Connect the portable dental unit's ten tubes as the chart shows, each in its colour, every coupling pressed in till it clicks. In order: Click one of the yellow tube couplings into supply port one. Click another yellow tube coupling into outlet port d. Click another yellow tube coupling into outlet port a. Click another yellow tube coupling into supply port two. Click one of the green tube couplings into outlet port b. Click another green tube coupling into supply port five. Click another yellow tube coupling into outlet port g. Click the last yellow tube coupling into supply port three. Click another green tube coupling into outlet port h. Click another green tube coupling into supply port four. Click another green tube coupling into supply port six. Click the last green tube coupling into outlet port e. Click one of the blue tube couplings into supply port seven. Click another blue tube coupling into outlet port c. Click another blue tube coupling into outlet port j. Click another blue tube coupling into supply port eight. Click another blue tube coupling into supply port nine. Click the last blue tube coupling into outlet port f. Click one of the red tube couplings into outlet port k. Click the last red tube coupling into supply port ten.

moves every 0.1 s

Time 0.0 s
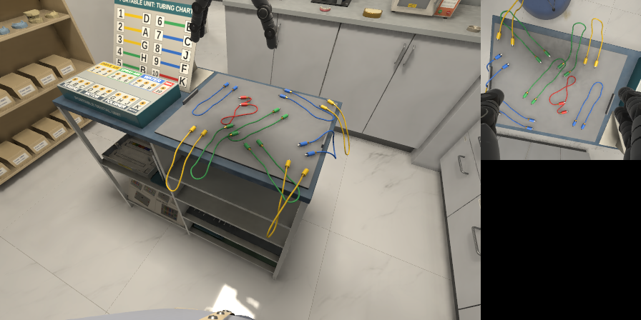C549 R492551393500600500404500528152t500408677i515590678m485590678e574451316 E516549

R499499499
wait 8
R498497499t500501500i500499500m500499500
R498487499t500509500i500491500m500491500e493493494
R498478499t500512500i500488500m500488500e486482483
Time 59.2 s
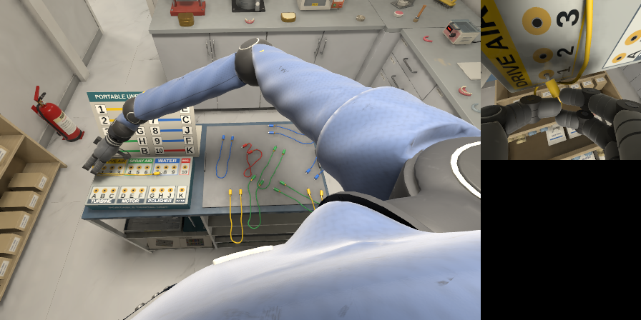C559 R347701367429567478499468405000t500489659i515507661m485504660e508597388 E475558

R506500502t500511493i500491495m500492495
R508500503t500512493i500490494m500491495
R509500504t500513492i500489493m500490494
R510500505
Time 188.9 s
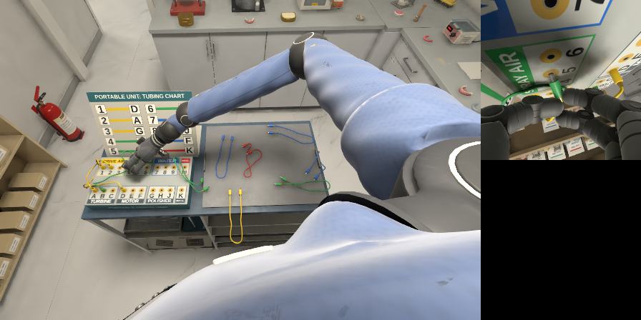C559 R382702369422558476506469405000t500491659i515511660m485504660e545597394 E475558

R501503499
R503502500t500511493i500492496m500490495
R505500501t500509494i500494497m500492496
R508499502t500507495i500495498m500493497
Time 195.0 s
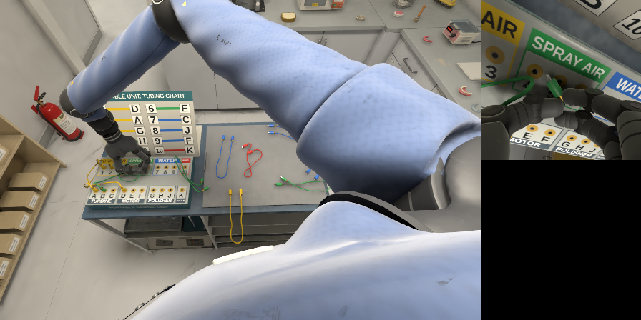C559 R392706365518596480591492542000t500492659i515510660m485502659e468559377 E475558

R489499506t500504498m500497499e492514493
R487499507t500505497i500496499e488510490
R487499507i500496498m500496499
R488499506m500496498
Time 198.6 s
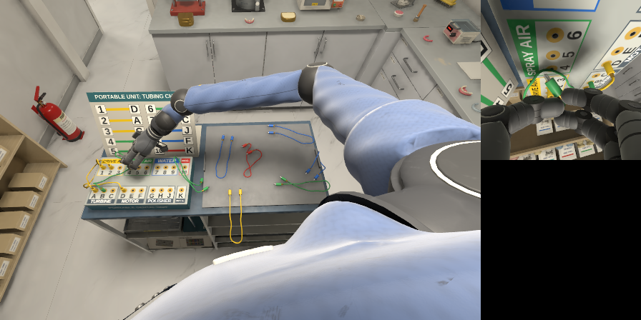C559 R384694370425562476509474404000t500492659i515510660m485502660e554614387 E475558

R495510498492507504500e506519489
R496507498496504503500e502509495
Re501503498
hold
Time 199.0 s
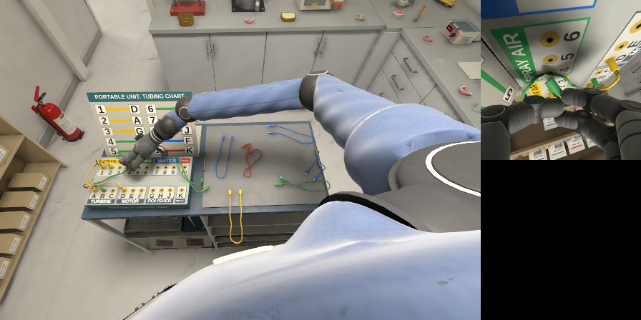C559 R382697370422558476505468405000t500492659i515510660m485502660e555619384 E475558

hold
hold
hold
R500503496495504498500
R500507494490507497500
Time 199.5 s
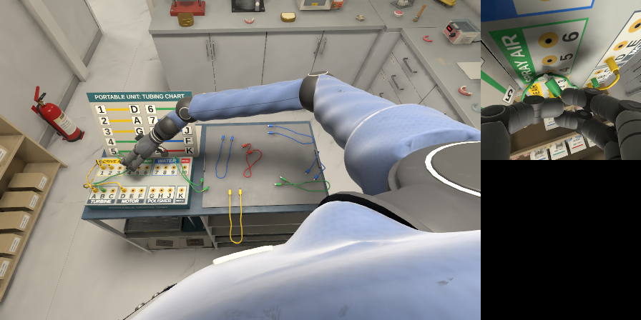C559 R383697369422558477502465406000t500492659i515510660m485502660e556620383 E475558

R499508494493505498500
R499506497498502499500
R500506499
R500507499
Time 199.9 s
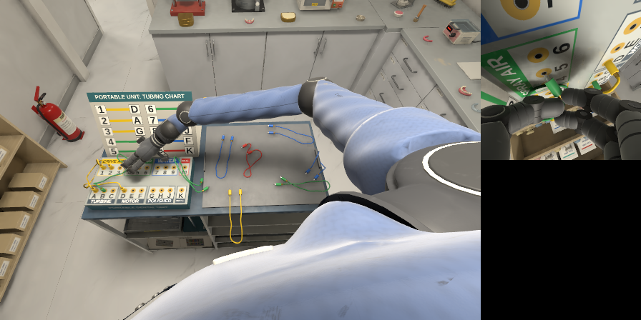C559 R383701368422559476497459409000t500492659i515510660m485502660e555623382 E475558

R500505499
R502503500
R505501502
R507500503
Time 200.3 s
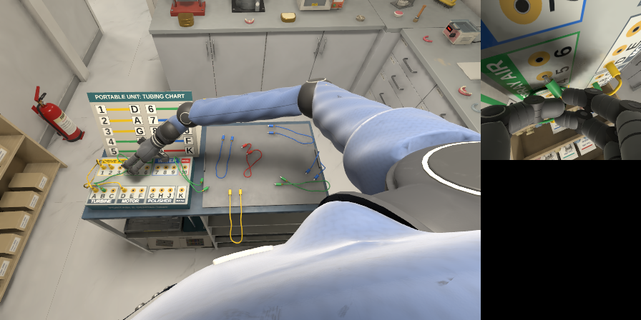C559 R383702369422558476497459409000t500493659i515510660m485503660e556623382 E475558

R509499504
R510498504
R509498504
R508499504i500495498m500497499
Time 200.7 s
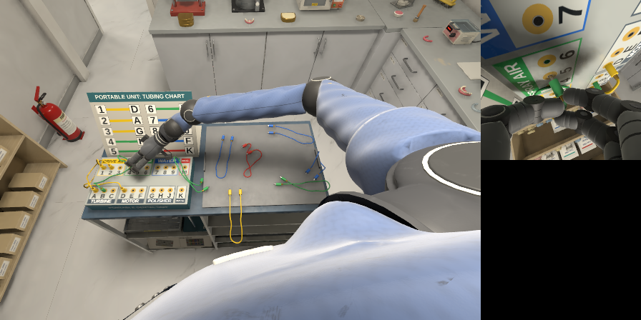C559 R386700370422558476497459409000t500493659i515512661m485502659e559622382 E475558

R505499502t500504497i500495497m500497499
R502500500t500505497i500494497
Rm500496498
Rt500506496i500493496
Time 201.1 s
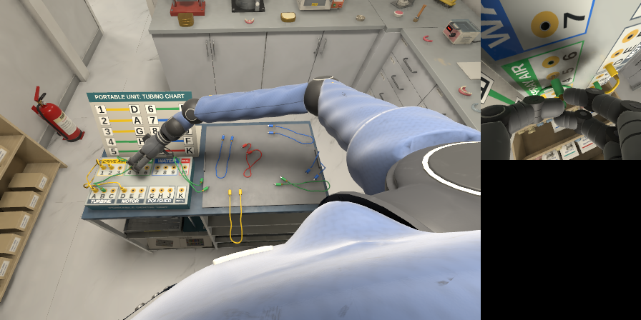C559 R387700371422558476497459409000t500492659i515512661m485502659e560622382 E475558

hold
R501502499t500507496m500495498
R501504500t500507495i500492495
R501506500m500495497
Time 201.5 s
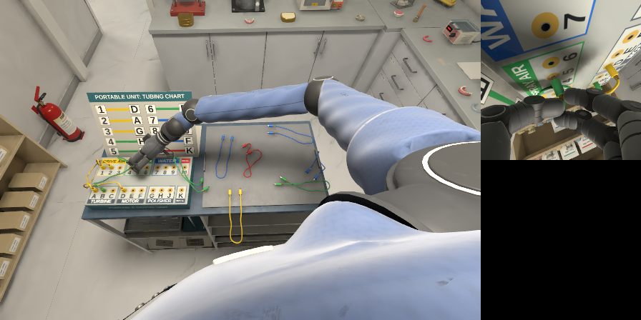C559 R387701371422558476497459409000t500493659i515512661m485502659e560622382 E475558

R501507499t500508495m500494497
R501509499t500508495i500490496
R501509500i500490495
R501508500t500508495i500489495m500493497
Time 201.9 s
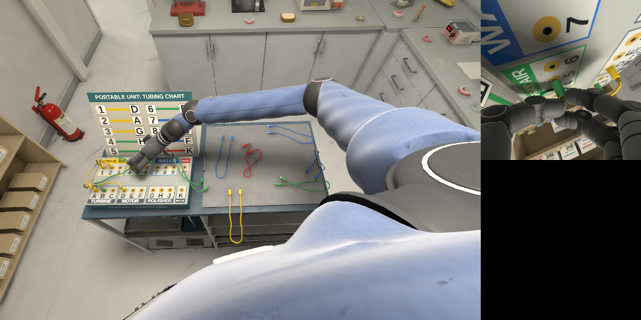C559 R387702372422558476497459409000t500494658i515514661m485502659e559623382 E475558

Rt500508494i500488494m500493496
Rm500492496
Ri500487494
Rt500509494
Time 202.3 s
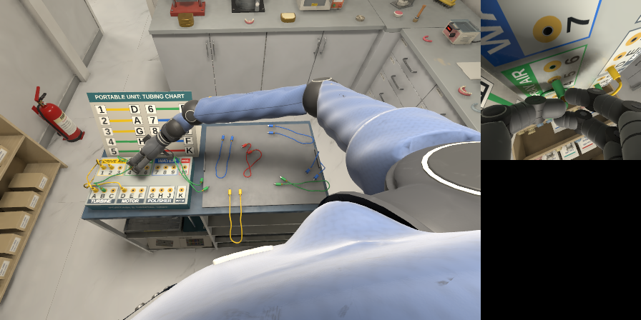C559 R386702372422558476497459409000t500495658i515514661m485502659e559623382 E475558

R503506501i500486493m500491495
R504506502
hold
R502506501
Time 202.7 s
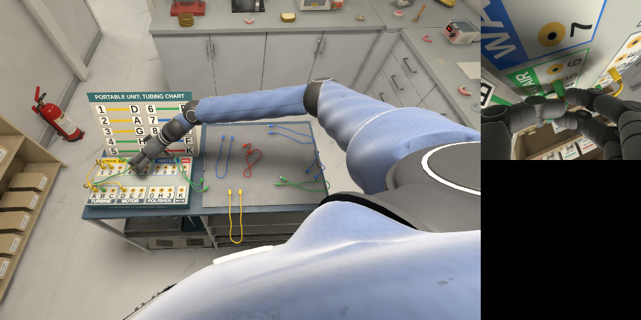C559 R387703372422558476497459409000t500495658i515514662m485502659e559623382 E475558

hold
R502506500
hold
hold
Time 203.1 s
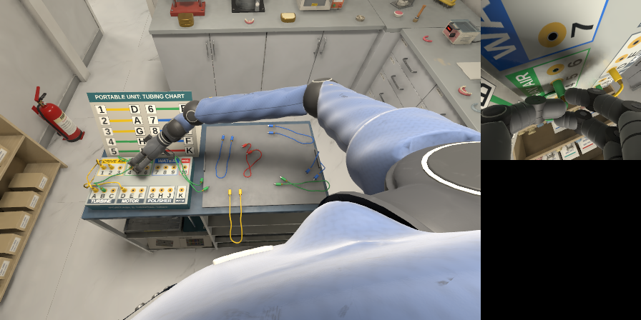C559 R387703372422558476497459409000t500495658i515514662m485502659e559623382 E475558

R502503500t500507494i500488493m500494496
R502500500t500498498i500495496m500504499
R502499501t500487501i500505498m500514501
R502498501t500482503i500509499m500518501
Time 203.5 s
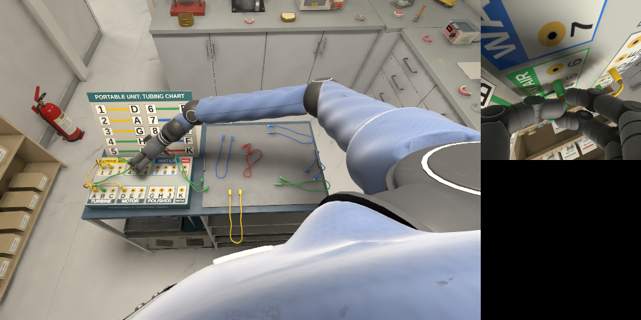C559 R387703372422558476497459409000t500492657i515514661m485504658e560623382 E475558

R503496500t500482503i500510499m500521502
R503494499t500491501m500517502
R506489500t500497499i500502500m500509501
R510484501m500501500
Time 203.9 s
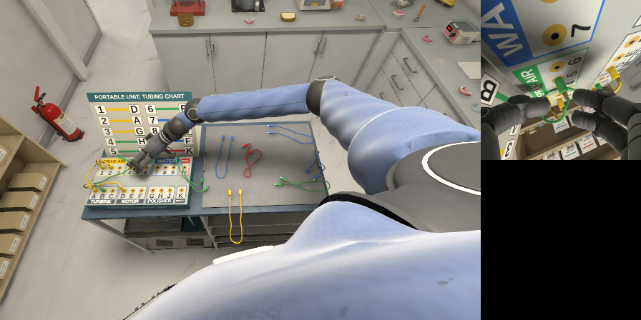C559 R389700372422559477497459409027t500476659i515523660m485526660e562621382 E475558

R512481502m500497500
R512482503
R506489501
R501496500
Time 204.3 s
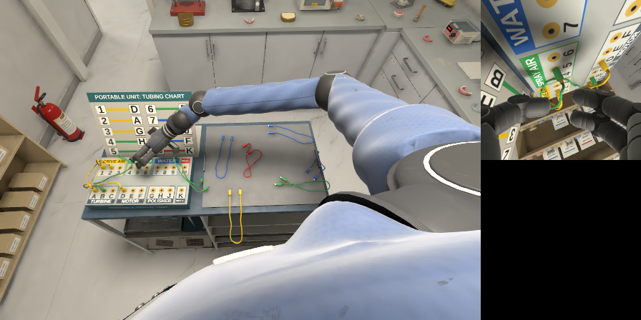C559 R394694374422559477497460409025t500476659i515523660m485523660e567618383 E475558

hold
hold
R510493493502498499500
R521487488506496498500e518484506
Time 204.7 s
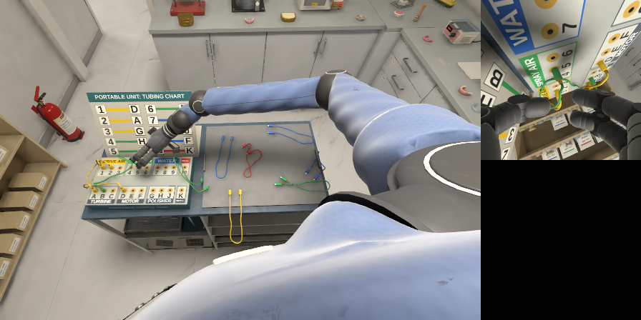C559 R396693373423559476498461408025t500476659i515523660m485523660e569617383 E475558

R532486485513491496500
R540488482519486494500
R546491481522482493500
R551496481523479491500
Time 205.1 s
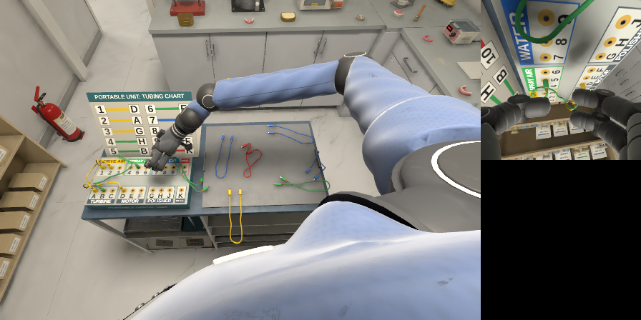C559 R413688366432570480514486402025t500476659i515523660m485523660e578604388 E475558

R553498482522477490500
R553499482521476490500e514466509
R552500482520475490500
R553500483519475489500
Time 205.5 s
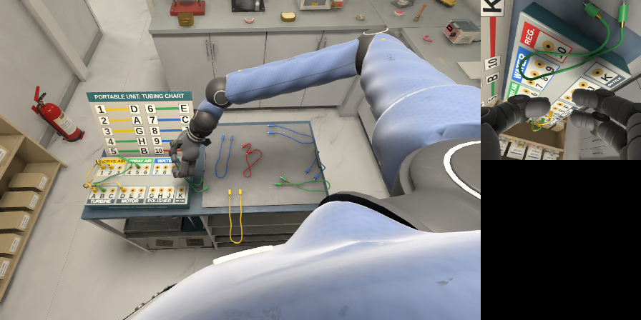C559 R440688358450586486551516416025t500476659i515523660m485523660e587588391 E475558

R553501482517474488500
R552503481516473487500
R550508478514472487500e493481506
R547513475513471486500
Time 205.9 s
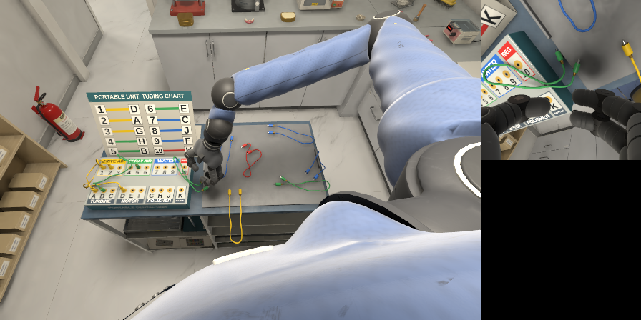C559 R464691350470595491583521448025t500476659i515523660m485523660e586581393 E475558

R543519472511471486500
R539524470510472486500
R535528472508473486500
R528529475506475487500e462512505
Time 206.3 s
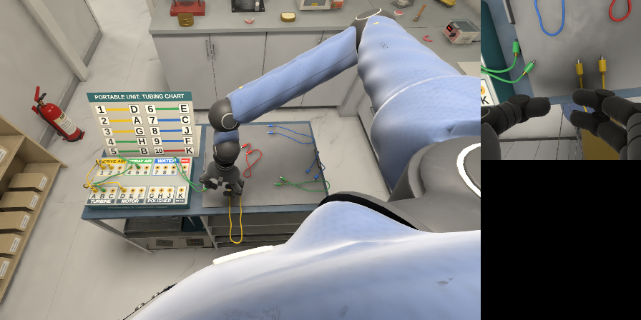C559 R480701340488599497598511485025t500476659i515523660m485523660e578584395 E475558

R519529482504481490500e468512503
R510525489503488493500e477514500
R504514494
R501504498501499498500
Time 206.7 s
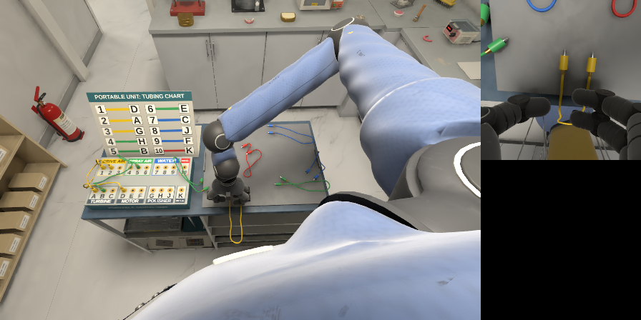C559 R486711335499600500600501505025t500476659i515523660m485523660e569589395 E475558

hold
hold
R498504504500500496500
R497510510500500493500
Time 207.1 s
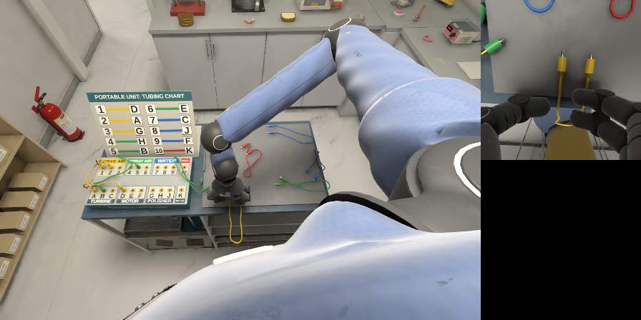C559 R485712336502600500600498505025t500476659i515523660m485523660e565589396 E475558

R497515513500501491500e469494505
R497516513501501491500e463488507
R498514509501500494500e476494503
R500511502e494503499
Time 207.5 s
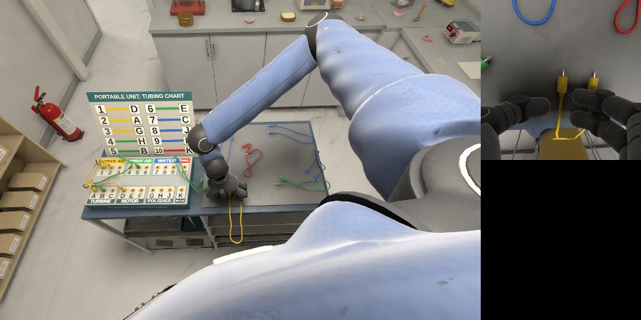C559 R485719341513599500599487504025t500476659i515523660m485523660e552586397 E475558

R501507499e502504499
R501504498
R500502499
hold
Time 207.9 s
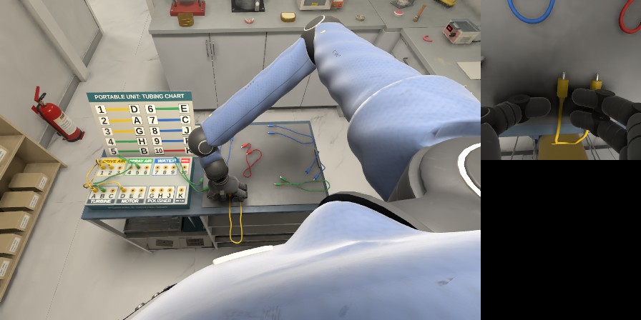C559 R485722342513599501599487504024t500476658i515523660m485523660e551588397 E475558

hold
Rt500503501i500496500m500496500
Rt500503501i500495500m500495500
Rt500503501i500495500m500495500
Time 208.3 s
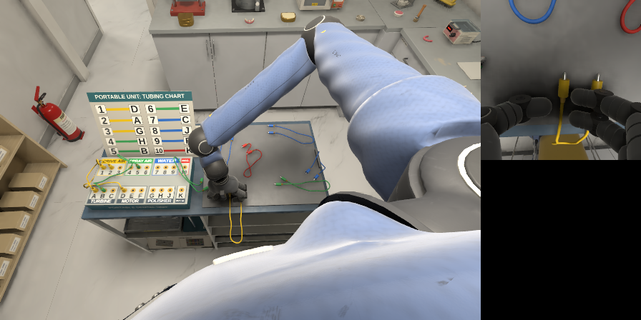C559 R485722342513599501599487504020t500478658i515520660m485520660e552588397 E475558

Rt500503500i500495500m500495500
Rt500503500i500495500m500495500
Rt500503500i500495500m500495500
Rt500503500i500495500m500495500
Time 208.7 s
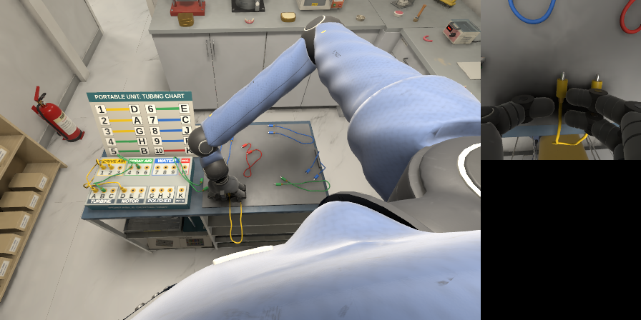C559 R485722342513599501599487504011t500481658i515515660m485514660e552588397 E475558

Rt500504500i500495500m500495500
Rt500504500i500501500m500495500
Rt500504500i500501500m500495500
Rt500504500i500502500
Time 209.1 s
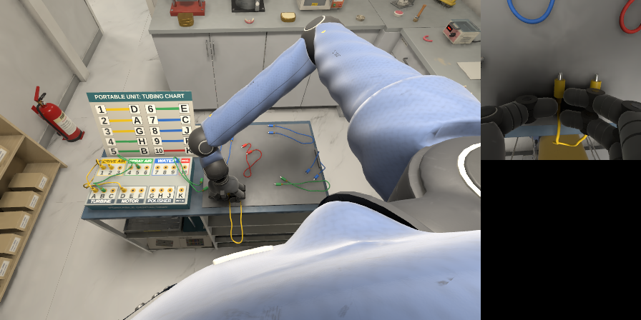C559 R485722342513599501599487504003t500485658i515513660m485509660e552588397 E475558

Rt500504500
Rt500499500m500498500
Rt500502499i500496499m500497499
Rm500497498
